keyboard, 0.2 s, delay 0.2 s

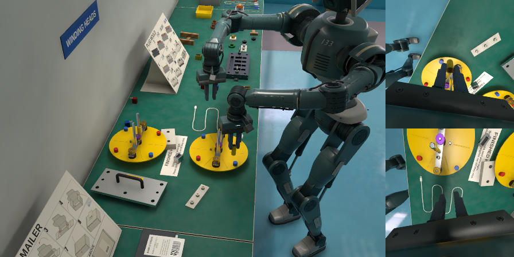R 72 914 1428, 0 100 -1, -97 0 -25, 20. L 150 953 1162, 0 100 -1, -98 0 -20, 16. Base. Camera 1135, 0 60 80, 100 0 0

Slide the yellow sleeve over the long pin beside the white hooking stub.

R> a18 f3 w44 e3 L> a11 r13 w41 e5 x3
